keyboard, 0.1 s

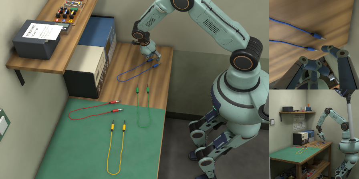R 78 1149 1246, 29 94 17, 83 -34 45, 46, tips 0 28 103, 28 16 147, -28 16 147. Base. Camera 1211, -2 75 66, 100 2 0

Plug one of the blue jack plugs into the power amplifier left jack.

> d1 f12 s5 q1 x1
